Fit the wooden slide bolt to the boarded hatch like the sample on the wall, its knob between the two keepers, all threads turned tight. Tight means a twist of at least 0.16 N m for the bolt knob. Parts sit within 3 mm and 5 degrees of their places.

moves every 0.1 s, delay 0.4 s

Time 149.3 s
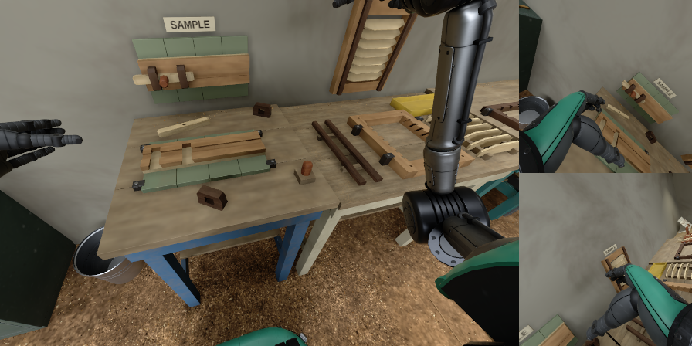C547 R545507375451535580577476558096t515488623i521606624m504606625r487607622l472604602e579574298 L414555325562530572578481441096t515512623i521394624m504394625r487393622l472396602e393583204 E483540

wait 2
Li501500500r500511501l500502501
Li502500500m501500500r500542494l502524507
Lm502500500r502564467l506554496
Lr503552448l507562468
Li501500500r502525456l504539454
Ll502512462
Ll500499483
Lr500500495l501500494
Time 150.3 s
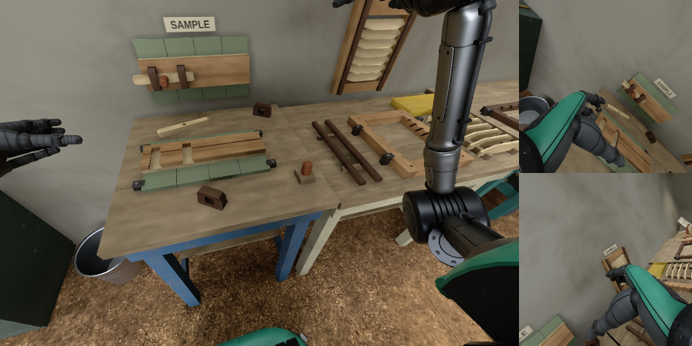C547 R545507374451535580577476558096t515488623i521606624m504606625r487607622l472604602e580574298 L414555325562530572578481441096t515512623i523395624m505394625r488449604l476436606e393583204 E483540

Lr500499496l500500498
Ri501500500r500489501l500498501
Ri502500500m501500500r500458494l502476507 Lr500500498
Rm502500500r502436467l506446496
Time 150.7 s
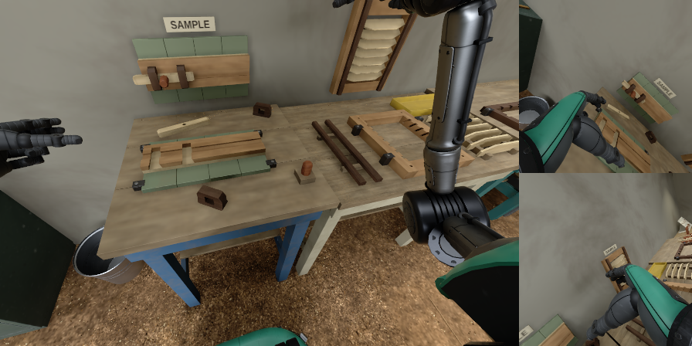C547 R545507374451535580577476558096t515488623i521606624m504606625r487607622l472604602e580574298 L414555325562530572578481441096t515512623i524395624m506394625r490460570l479461561e393583204 E483540

Rm502500500r503448447l507438468
Ri501500500r502475456l504461454
Rl502488462
hold
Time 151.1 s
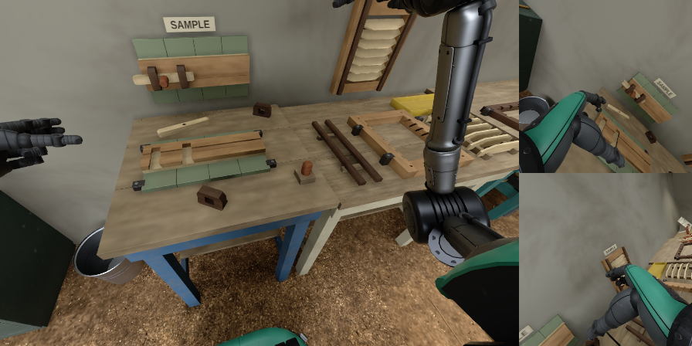C547 R545507374451535580577476558096t515488623i522605624m504606625r487579621l473590608e579574298 L414555325562530572578481441096t515512623i524395624m506394625r490460567l478461560e393583204 E483540

Rr500501495l501500494
Rl500500498 B502501500
B509504499
B518508497
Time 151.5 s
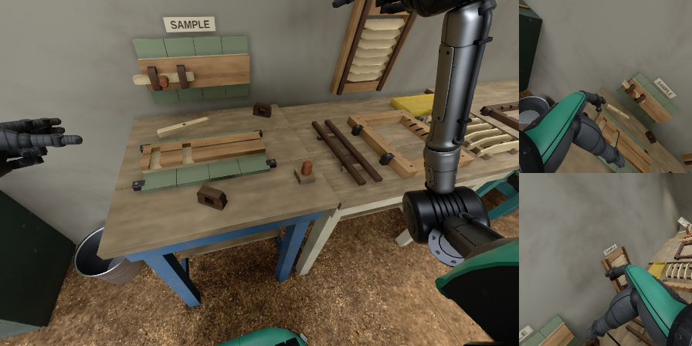C547 R545507374451535580577476558096t515488623i524605624m506606625r490539571l478539563e579574298 L414555325562530572578481441096t515512623i524395624m506394625r490460566l478461560e393583204 E483540

B526512496
R496502505 B532514495
B536516495
B538517494
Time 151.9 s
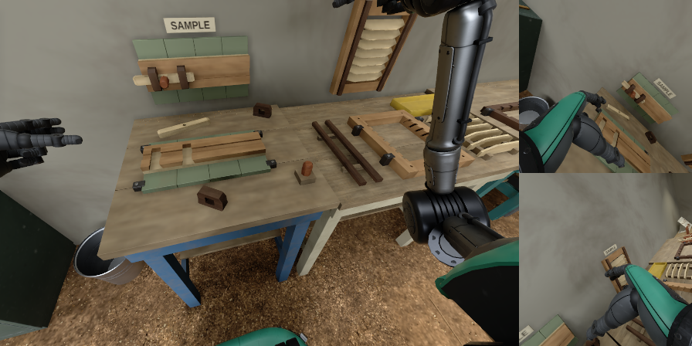C546 R545507374451535580578476558096t515488623i524605624m506606625r490540567l478539560e578574300 L414555325562530573578482441096t515512623i524395624m506394625r490460566l478461560e391583206 E483540

B537516495
B533514495
B528512496
B521510497
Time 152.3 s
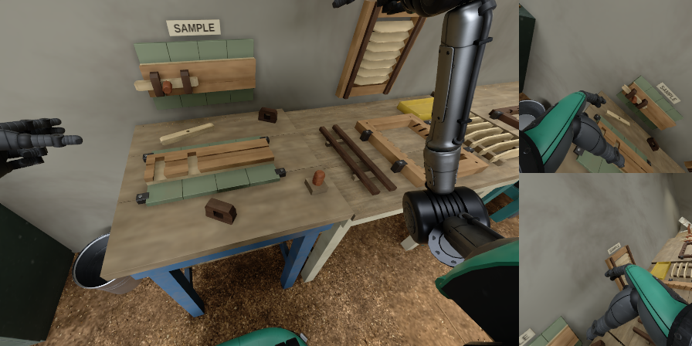C547 R545508375451535580577476558096t515488623i524605624m506606625r490540567l478539560e580574298 L414555325562530572578481441096t515512623i524395624m506394625r490460566l478461560e393583204 E483540

B512506498
hold
hold
hold
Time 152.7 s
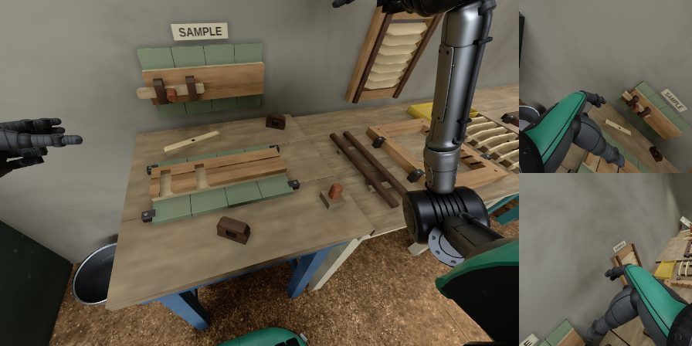C547 R545508375451536580577476558096t515488623i524605624m506606625r490540567l478539560e579574298 L414556325562530572578481441096t515512623i524395624m506394625r490460566l478461560e393583204 E483540

hold
hold
hold
hold
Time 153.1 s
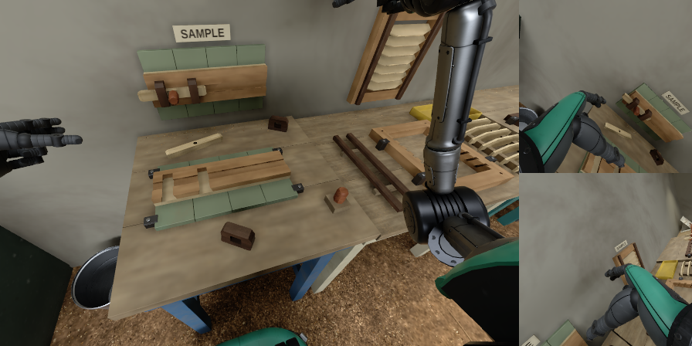C546 R545507375451535580578476558096t515488623i524605624m506606625r490540567l478539560e579574299 L414555325562530572578482441096t515512623i524395624m506394625r490460566l478461560e393583204 E483540

hold
hold
hold
R499509506498498499500t500502501i500496501m500498500
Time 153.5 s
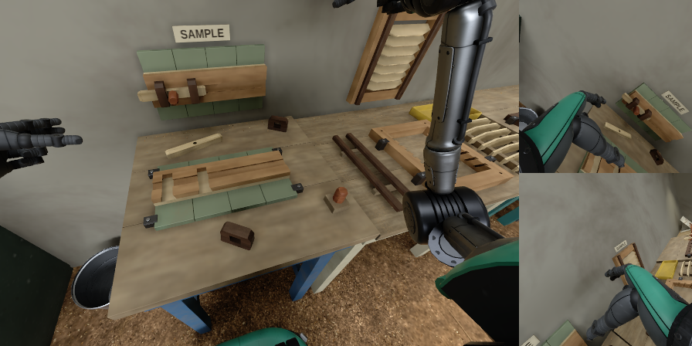C547 R545508375451535580577476558096t515488623i524605624m506606625r490540567l478539560e580574298 L414556325562530572578481441096t515512623i524395624m506394625r490460566l478461560e393583204 E483540

R498520512496496498500t500507501i500490501m500493500
R497531518495494497500t500511501i500486501m500488500
R496538523494492496500t500512501i500488500m500488500
R495543526493491496500t500512500i500489500m500488500
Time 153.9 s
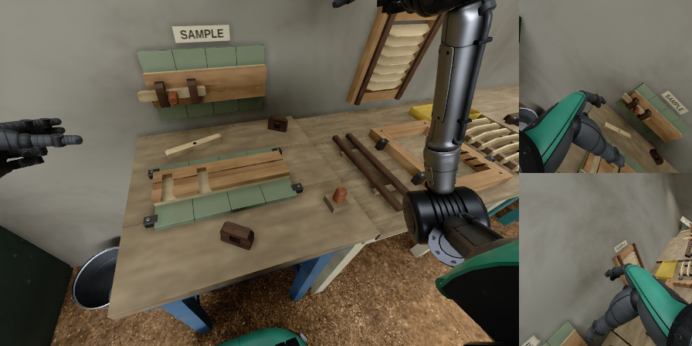C547 R545508375451536579577476559096t515488623i524605624m506606625r490540567l478539560e580575298 L414555325562530572578481441096t515512623i524395624m506394625r490460566l478461560e393583204 E483540

R495545526492491496500t500512500i500489500m500488500e506507490
R495545526492491496500t500512500i500490500m500488500
R495545527492490495500t500506500i500496500m500494500
R495546527492490495500t500504500i500497500m500495500
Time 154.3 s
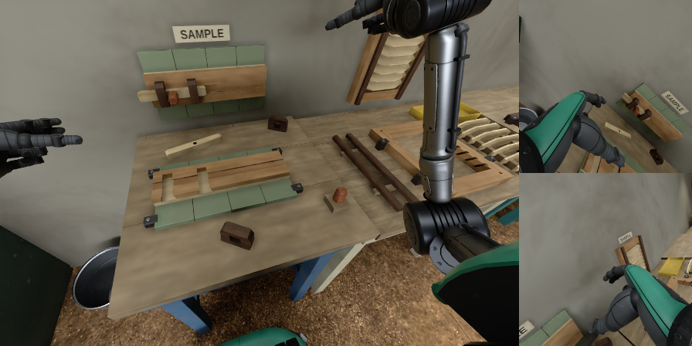C547 R543525384444546569568478570074t515502625i524589626m506592625r490540567l478539560e581579293 L414555325562530572578481441096t515512623i524395624m506394625r490460566l478461560e393583204 E483540

R495546527492491495500t500503500m500496500
R494545528492491496500t500499500i500499500m501500500
R494545528492491496500t500506499i500496499m500497499r500500499l501500499
R494545527492491495500t500502500i500499500m500499500l501500500
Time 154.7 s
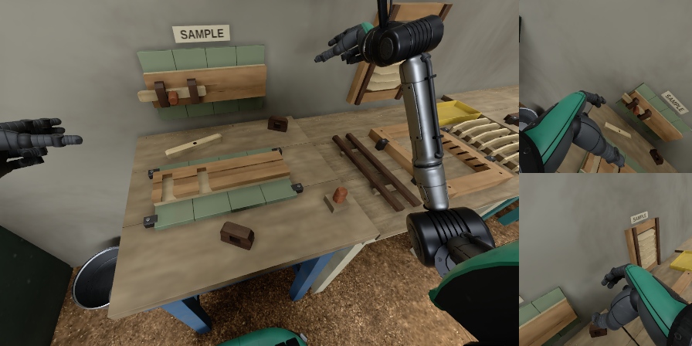C547 R540542394440556556557482580054t515512624i524580626m506582625r490540567l478539560e582581292 L414555325562530572578481441096t515512623i524395624m506394625r490460566l478461560e393583204 E483540

R494546527492490495500t500505500i500498500m500497500
R494546528492490496500t500499500i500502500m500500501
R494545527493491496500i500501500
R493541524494493495500m500501500
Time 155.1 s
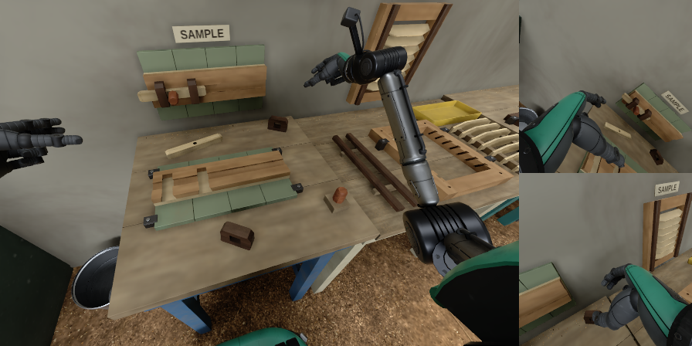C547 R537565407437567538543490590047t515516624i524577625m506578625r490540566l479539559e580579295 L414555325562530572578481441096t515512623i524395624m506394625r490460566l478461560e393583204 E483540

R491536521495494496500
R490526514497496498500
R490517507
R494508502500500499500
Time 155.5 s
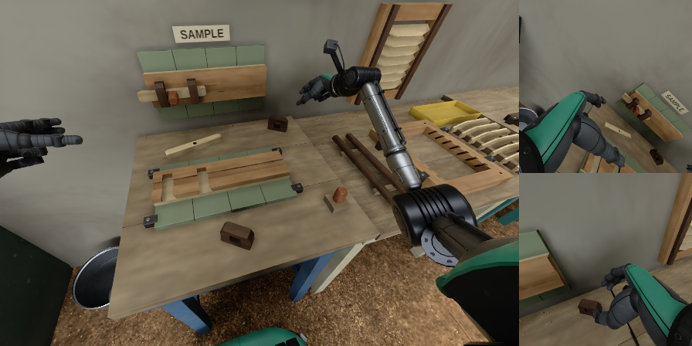C547 R535583416437574523531497595048t515515624i524578625m506578626r490540566l479539560e573573302 L414555325562530572578481441096t515512623i524395624m506394625r490460566l478461560e393583204 E483540

hold
R500499500
hold
hold
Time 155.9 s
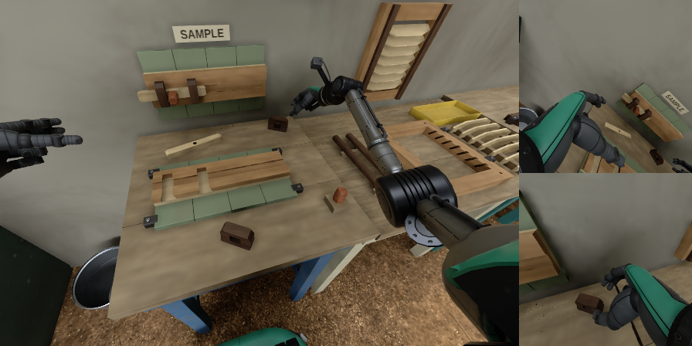C547 R531593421438576517526500596048t515515624i524578625m506579625r490540566l479539560e567570305 L414555325562530572578481441096t515512623i524395624m506394625r490460566l478461560e393583204 E483540

R497508502t500501500i500499500m500499500
R494516504t500507500i500497500m500497500r500500499l500500499
R492520505500501500500t500502500i500498500m500498500r501500500l499500500
R493519505t500504500i500495500m500495500r500500501l500500501
R494518503t500506499m500496499r500500499l501500500
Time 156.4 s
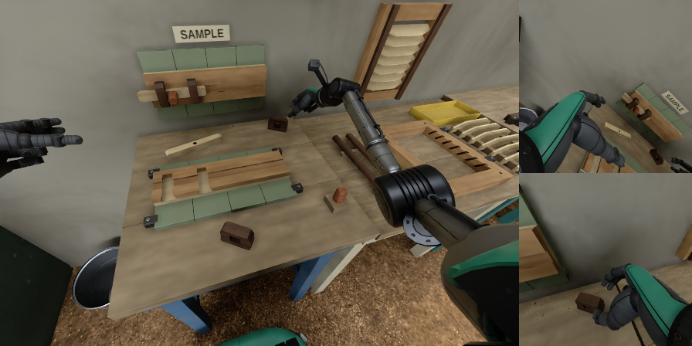C547 R531595421438577517527500596048t515515624i524578625m506578625r490540566l479539560e566570306 L414555325562530572578481441096t515512623i524395624m506394625r490460566l478461560e393583204 E483540

R495515502t501517497i499492499m500492498r500500497l501500498
R495513502t500499500i500499500m500499500r500500499l500500499
R496510501t500505499i500495499m500495499l500500499
R498506500t499492501i501502500m500502501r500500502l500500501
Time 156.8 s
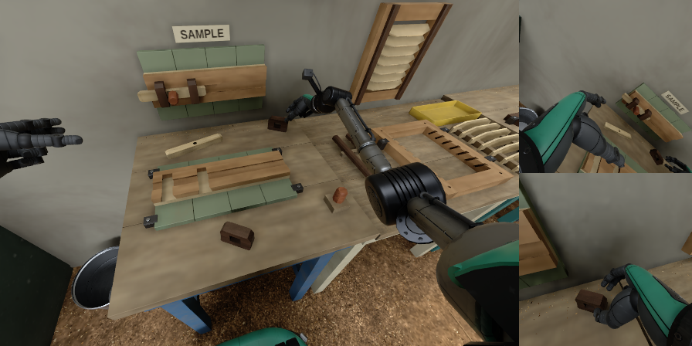C547 R528602423438577518527500596041t515519624i524574625m506575625r490540566l478539560e562570307 L414555325562530572578481441096t515512623i524395624m506394625r490460566l478461560e393583204 E483540

Rt500496501l500500501
Ri500503501m500503501
Rt500501501i500499501m500498501
Rt500508500i500492500m500492500
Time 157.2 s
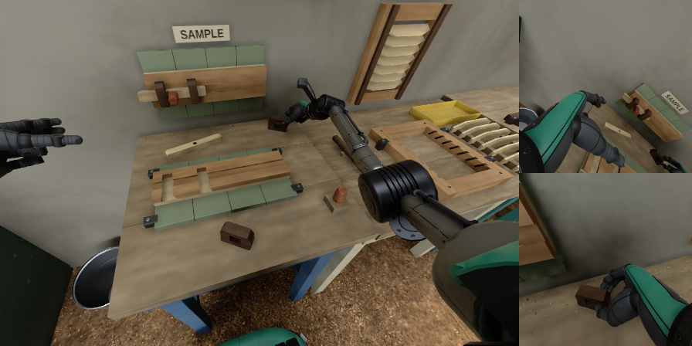C547 R526607424438577518527500596029t515526623i523569625m506570624r490540565l479539558e560569307 L414555325562530572578481441096t515512623i524395624m506394625r490460566l478461560e393583204 E483540

Rt500512500i500487500m500488500
Rt500503499i500498499m500498499
Rt501511497i499496498m500496498r500500498l500500499
Rt502522492i498492496m499492495r500500497l501500497
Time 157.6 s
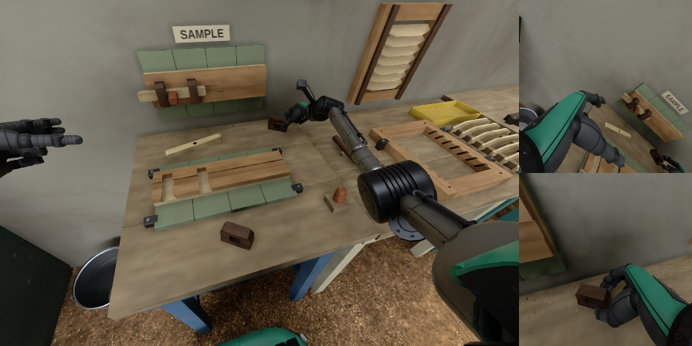C547 R526608424438577518527500596026t515526624i524567626m506567625r490540566l479539559e560569307 L414555325562530572578481441096t515512623i524395624m506394625r490460566l478461560e393583204 E483540

Rt503527490i498487496m499488495
Rt502525491r500500497
Ri498486496m500488495r500500497l501500498
Rl500500498
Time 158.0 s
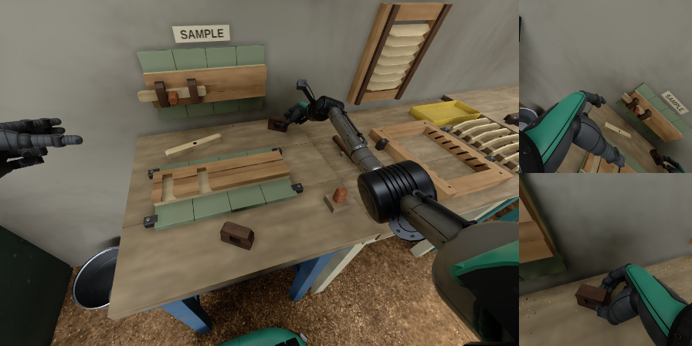C547 R526608424438577518527500596021t515529624i524566625m506565625r490540564l479539558e560569307 L414555325562530572578481441096t515512623i524395624m506394625r490460566l478461560e393583204 E483540

Rr500500497l500500498
R500498500t503525491r500500497l500500498
R500490500
R501481500i499487496r500501498l500501498
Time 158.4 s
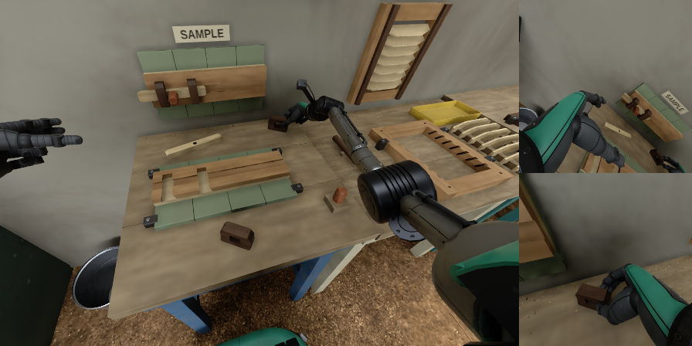C547 R526608424438577518527500596020t515530623i523565625m506565625r491540561l479539555e560569307 L414555325562530572578481441096t515512623i524395624m506394625r490460566l478461560e393583204 E483540

R501476498
R502474494
R504473487r499501499l500501499
R507471479
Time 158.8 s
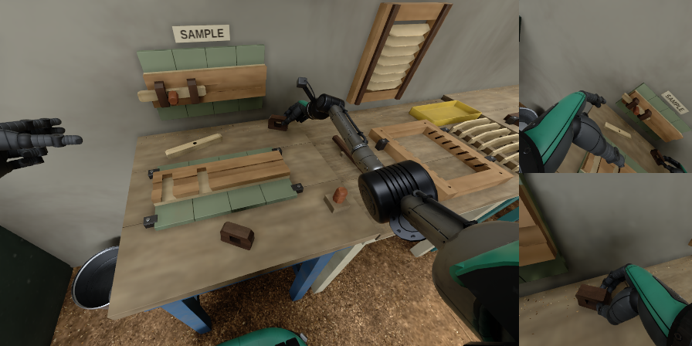C547 R526602424438577518527500596020t515530624i524565625m506565625r491540558l479540553e561569307 L414555325562530572578481441096t515512623i524395624m506394625r490460566l478461560e393583204 E483540

R509470473e527512485
R509471470r500501499l500501499
R507477474
R505483481
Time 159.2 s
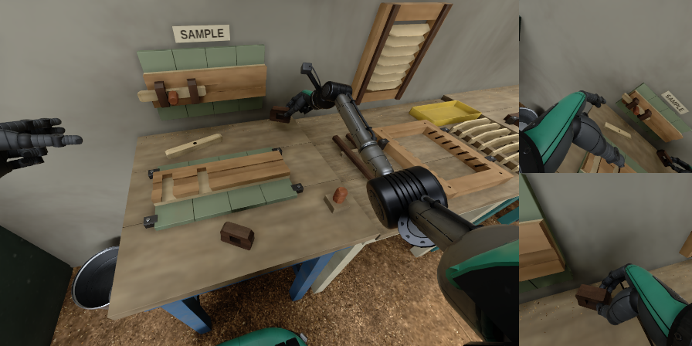C547 R528591417439577518528499596020t515530624i524565625m506565625r490541557l478541552e567573304 L414555325562530572578481441096t515512623i524395624m506394625r490460566l478461560e393583204 E483540

R502490490
R500497496
hold
hold
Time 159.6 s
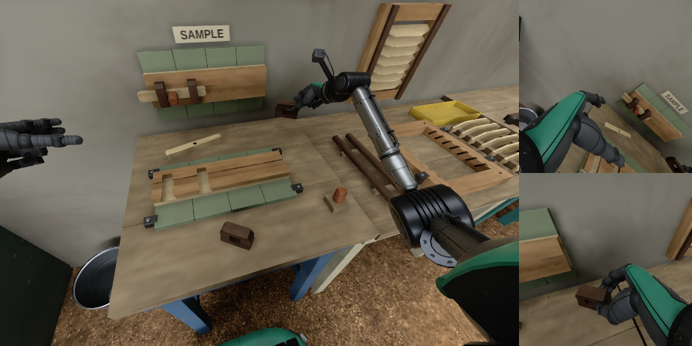C547 R531582408439577519528499596020t515530624i524565625m506565625r490542556l478542551e576576298 L414555325562530572578481441096t515512623i524395624m506394625r490460566l478461560e393583204 E483540

hold
B498504500
B494510500
B490518500
R498496497500500500500 B486525500
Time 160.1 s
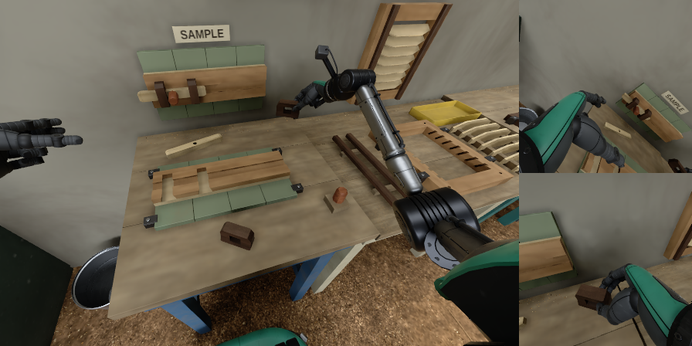C547 R531582407438577518527500596020t515530624i524565625m506565625r490542556l478542551e577576298 L414555325562530572578481441096t515512623i524395624m506394625r490460566l478461560e393583204 E483540

B483532499
B480537499
B478541499
B476544500
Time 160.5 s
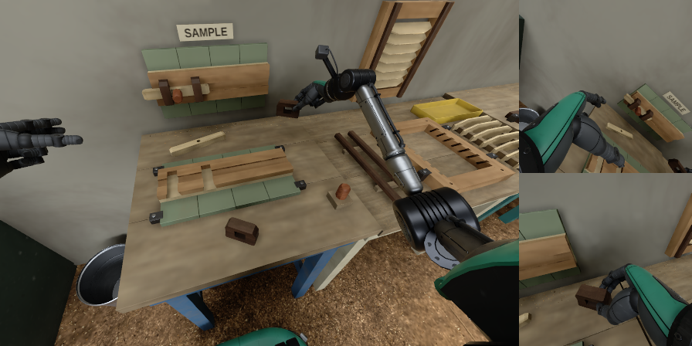C547 R531582407438576517527500596020t515530624i524565625m506565625r490542556l478542551e576576297 L414555325562531572578481441096t515512623i524395624m506394625r490460566l478461560e392583203 E483540

Rt504525491r500501499 B476545500
R499499499 B475546500
B476545499
B477543499
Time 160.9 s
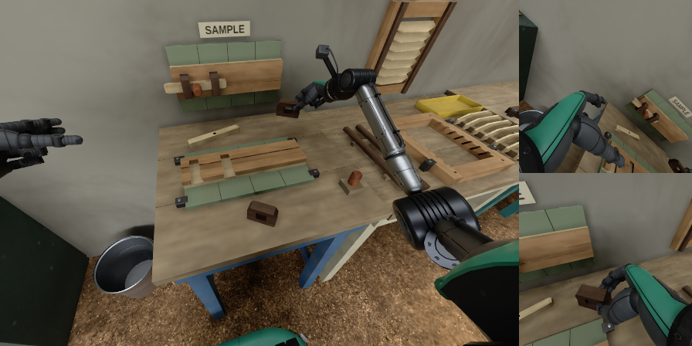C547 R531582407438577517527500596020t515530624i524565625m506565625r490542556l478542551e577576298 L414555325562530572578481441096t515512623i524395624m506394625r490460566l478461560e393583204 E483540

B479539499
B481534500
B484529500
B487523500
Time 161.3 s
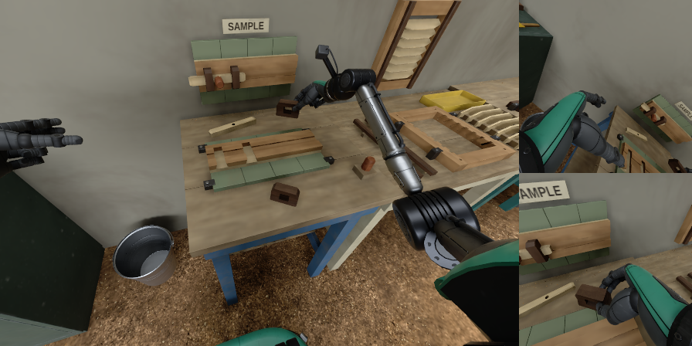C547 R531582407438577518527500596020t515530624i524565625m506565624r490543556l478542551e579576300 L414555325562530572578481441096t515512623i524395624m506394625r490460566l478461560e395583206 E483540

B491516500
B496508500
hold
hold
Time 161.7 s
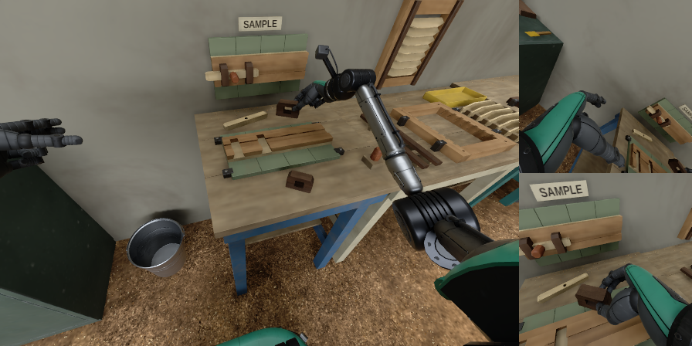C546 R531581407438577518527500596020t515530624i524565625m506565624r490543556l478542551e578576299 L414555325562530572578481441096t515512623i524395624m506394625r490460566l478461560e394583205 E483540

hold
hold
hold
hold
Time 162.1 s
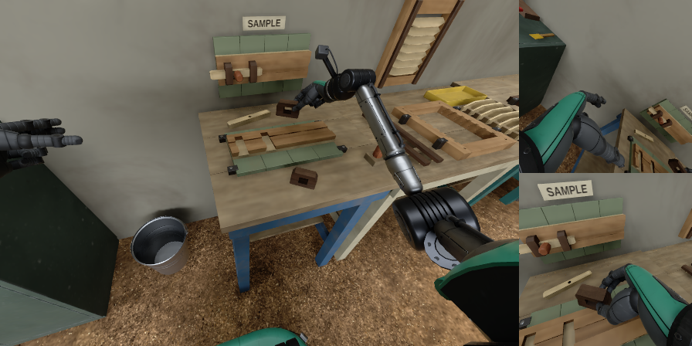C547 R531582407438577517527500596020t515530624i524565625m506565624r490543556l478542551e577576298 L414556325562530572578481441096t515512623i524395624m506394625r490460566l478461560e393583204 E483540

hold
hold
hold
hold
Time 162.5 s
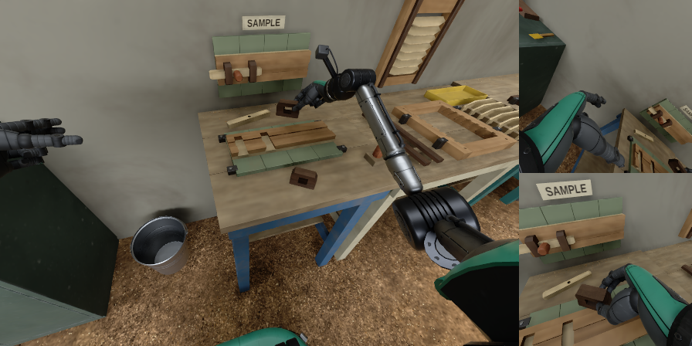C547 R531582407438577518527500596020t515530624i524565625m506565624r490543556l478542551e577576298 L414555325562530572578481441096t515512623i524395624m506394625r490460566l478461560e393583204 E483540

R499491495500502500500
R497486491500506500500
R494493483501511500500
R491505475501514500500
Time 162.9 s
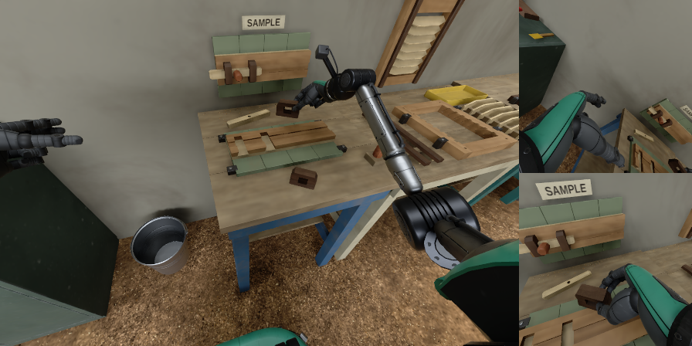C547 R531582407438577517527500596020t515530624i524565625m506565624r490543556l478542551e577576298 L414555325562530572578481441096t515512623i524395624m506394625r490460566l478461560e393583204 E483540

R490512470501517500500
R489514469501518501500
R488515469501518501500
R488515470501518500500
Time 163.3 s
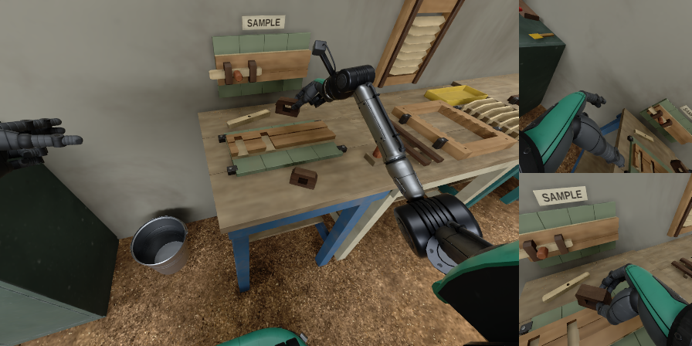C547 R529580401441576527541499591020t515530624i524565625m506565624r490543556l478542551e578581294 L414555325562530572578481441096t515512623i524395624m506394625r490460566l478461560e393583204 E483540

R488515470500519500500
R489515470500519501500
R488515469501518501500
R488515469501518500500
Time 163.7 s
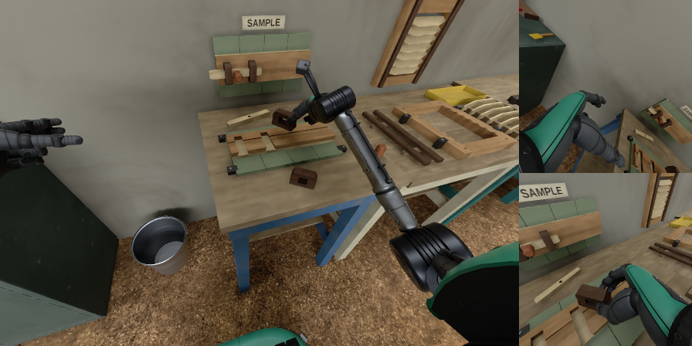C547 R525586388450575543564498577020t515530624i524565625m506565624r490543556l478542551e575590284 L414555325562530572578481441096t515512623i524395624m506394625r490460566l478461560e393583204 E483540

R488515470500519500500e482511488
R488515471500518500500
R488517474501517500500
R489517480501515500500
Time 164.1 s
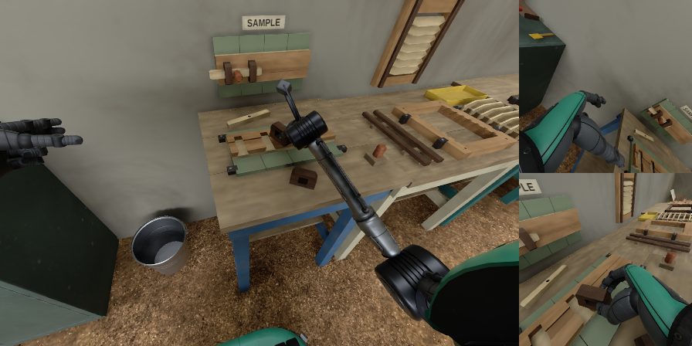C547 R520592374465574558584498554020t515530624i524565625m506565624r490543556l478542551e568597277 L414555325562530572578481441096t515512623i524395624m506394625r490460566l478461560e393583204 E483540

R491518491500510500500
R494516500
R498510503
hold
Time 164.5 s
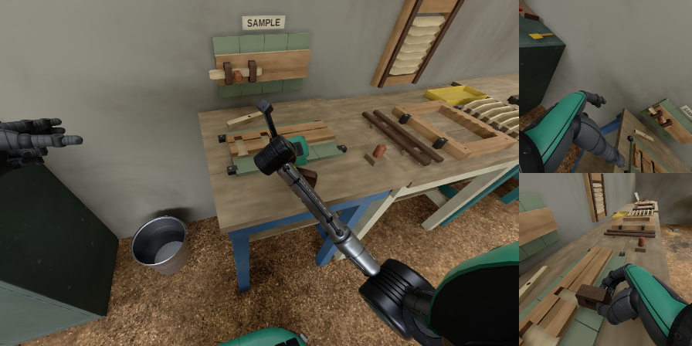C547 R516599365479572566594498533020t515530624i524565625m506565624r490543556l478542551e560601272 L414555325562530572578481441096t515512623i524395624m506394625r490460566l478461560e393583204 E483540

R500500500500500500500
hold
hold
hold
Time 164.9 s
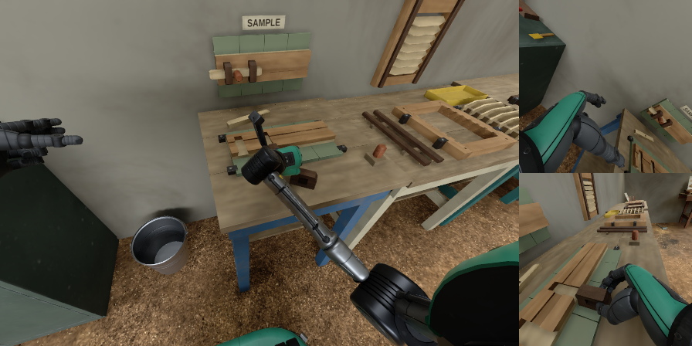C547 R515603366480573566595498531020t515530624i524565625m506565624r490543556l478542551e558601271 L414555325562530572578481441096t515512623i524395624m506394625r490460566l478461560e393583204 E483540

R501498501500500501500
R501497502501500502500
R501497502502500502500
R501497502502500502500
R500498504m499489496
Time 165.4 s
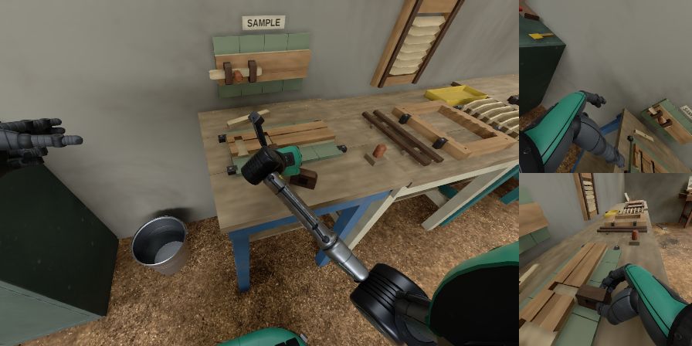C547 R515603366480573566595498531020t515530624i524565625m506565624r490543556l478542551e558601272 L414555325562530572578481441096t515512623i524395624m506394625r490460566l478461560e393583204 E483540

R499499505
R498500505
R498500504
R499500504
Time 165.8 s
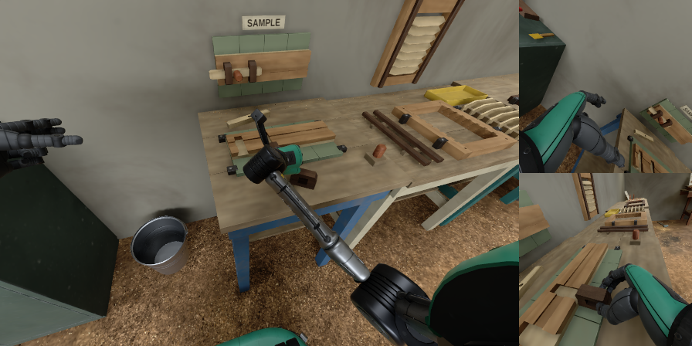C547 R516602367478571567595500531020t515530624i524565625m506565625r490543556l478542551e558601272 L414555325562530572578481441096t515512623i524395624m506394625r490460566l478461560e393583204 E483540

R499499505499500500500
R498499505
R499500504499501499500
hold
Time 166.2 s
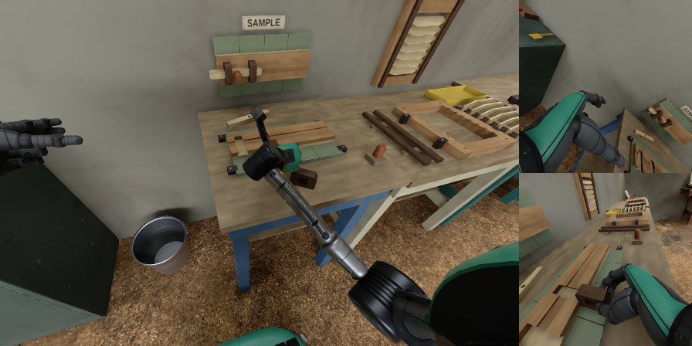C547 R515602369478571567595500531020t515530624i524565625m506565625r490543556l478542551e557601273 L414555325562530572578481441096t515512623i524395624m506394625r490460566l478461560e393583204 E483540

R500500500499500500500
hold
hold
R499500504499500500500
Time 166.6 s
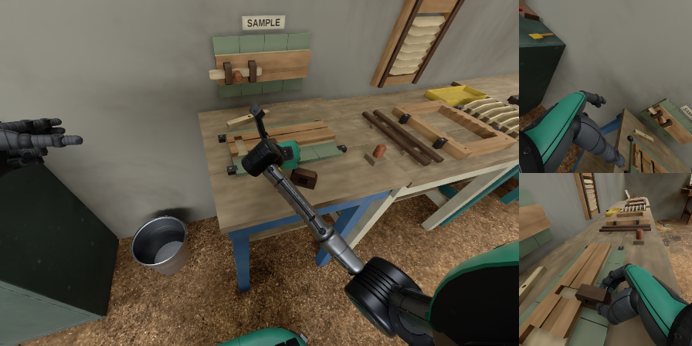C547 R514602371479572566595500530020t515530624i524565625m506565625r490543556l478542551e556600274 L414555325562530572578481441096t515512623i524395624m506394625r490460566l478461560e393583204 E483540

R497500509497500499500e497495510
R496500513e495493514
R495501516498500499500e498491516
R494501520e499489520
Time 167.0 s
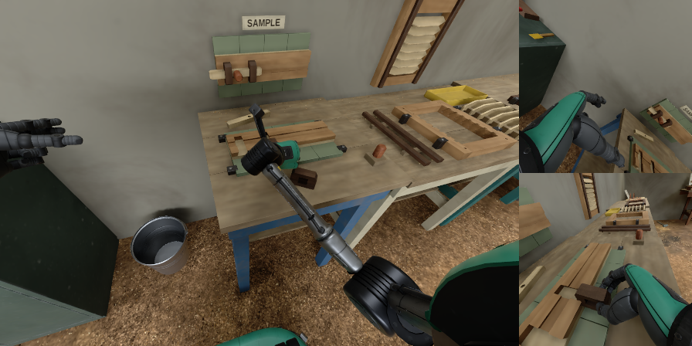C547 R514602371479572565595500531020t515530624i524565625m506565625r490543556l478542551e555600275 L414555325562530572578481441096t515512623i524395624m506394625r490460566l478461560e393583204 E483540

R494502523e496489519
R494503522e493491515
R494503519e495490514
R495503515e499490513
